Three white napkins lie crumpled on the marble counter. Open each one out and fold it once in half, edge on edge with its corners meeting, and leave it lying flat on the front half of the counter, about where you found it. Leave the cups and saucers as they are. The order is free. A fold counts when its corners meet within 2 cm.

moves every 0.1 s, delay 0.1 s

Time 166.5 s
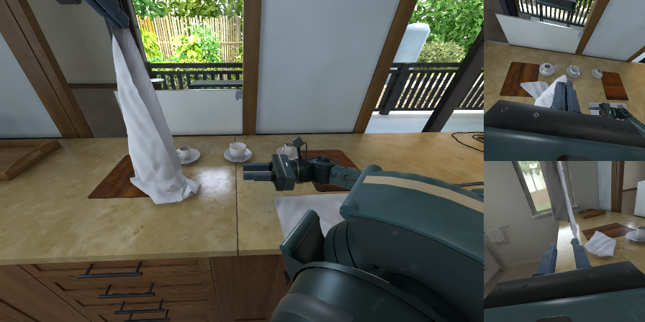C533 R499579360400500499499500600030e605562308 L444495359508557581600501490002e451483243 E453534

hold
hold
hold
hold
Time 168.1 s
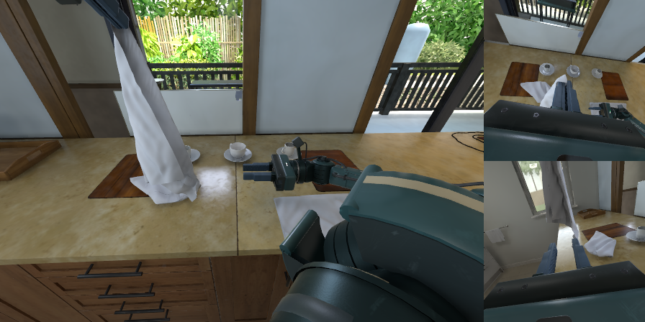C533 R499579360400500499499500600030e605562308 L444495359508557581600501490002e451483243 E453534

hold
hold
hold
hold
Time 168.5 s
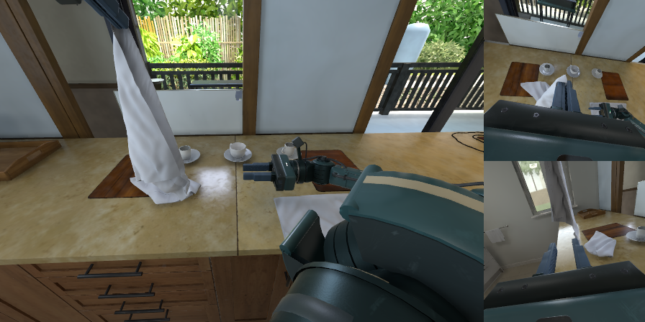C533 R499579360400500499499500600030e605562308 L444495359508557581600501490002e451483243 E453534

hold
hold
hold
hold
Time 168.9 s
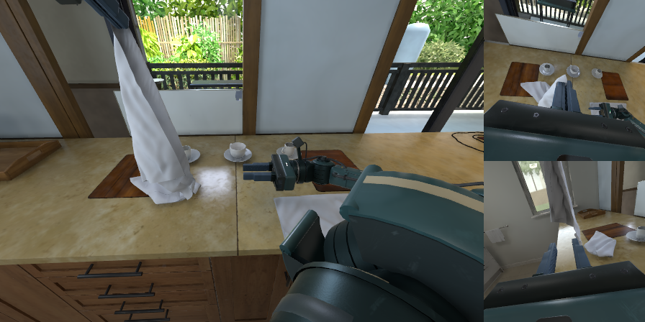C533 R499579360400500499499500600030e605562308 L444495359508557581600501490002e451483243 E453534

hold
hold
hold
hold
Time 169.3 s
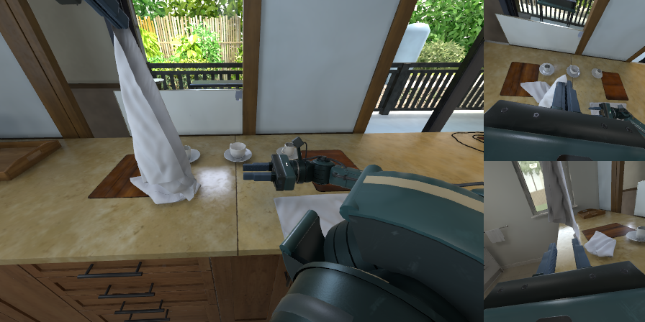C533 R499579360400500499499500600030e605562308 L444495359508557581600501490002e451483243 E453534

hold
hold
hold
hold
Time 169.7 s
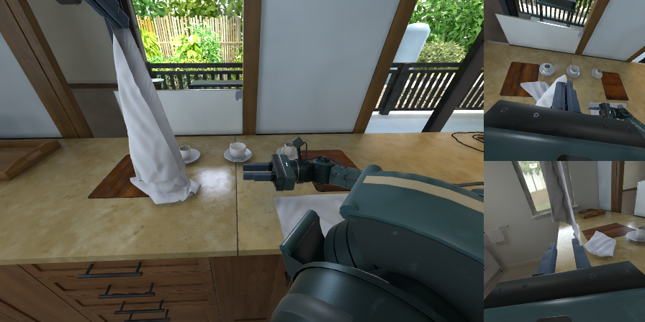C533 R499579360400500499499500600030e605562308 L444495359508557581600501490002e451483243 E453534

hold
hold
hold
hold
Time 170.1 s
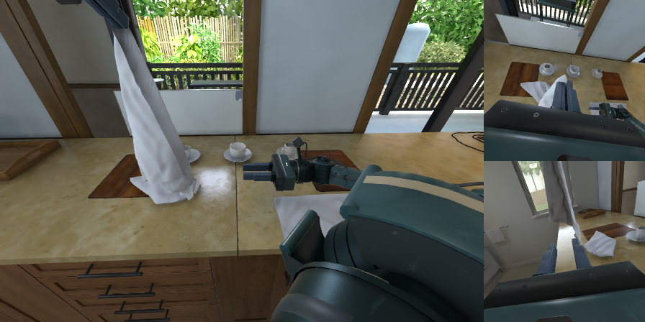C533 R499579360400500499499500600030e605562308 L444495359508557581600501490002e451483243 E453534

hold
hold
hold
hold
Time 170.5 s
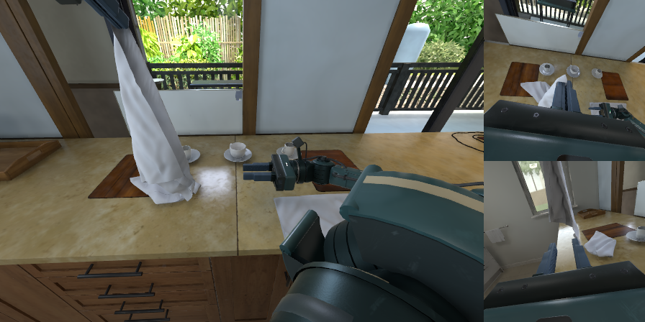C533 R499579360400500499499500600030e605562308 L444495359508557581600501490002e451483243 E453534

hold
hold
hold
hold
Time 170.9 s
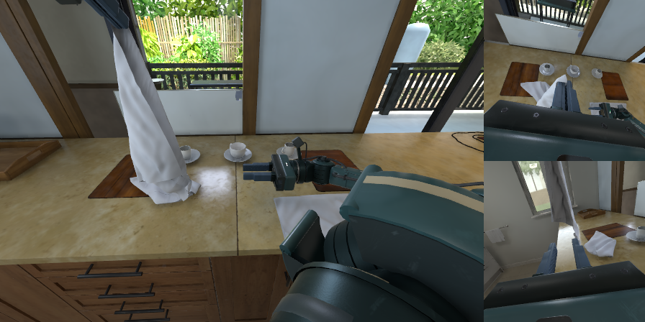C533 R499579360400500499499500600030e605562308 L444495359508557581600501490002e451483243 E453534

hold
hold
hold
hold
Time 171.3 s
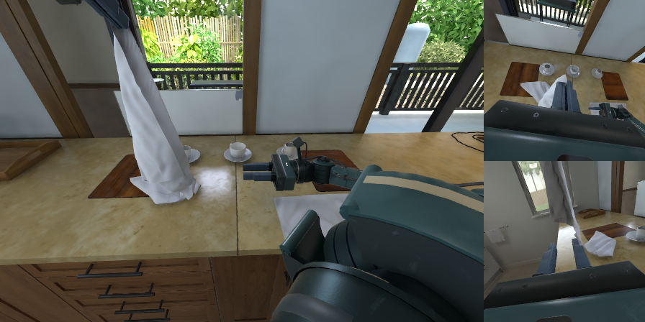C533 R499579360400500499499500600030e605562308 L444495359508557581600501490002e451483243 E453534

hold
hold
hold
hold
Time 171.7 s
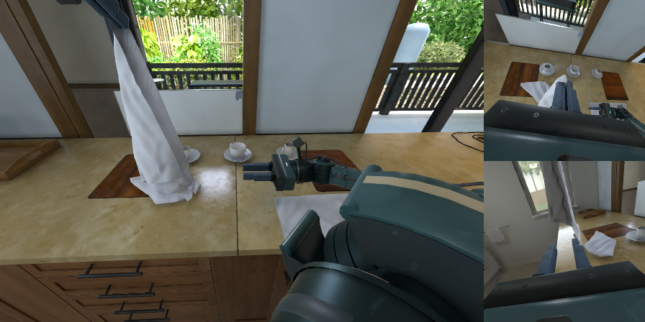C533 R499579360400500499499500600030e605562308 L444495359508557581600501490002e451483243 E453534

hold
hold
hold
hold
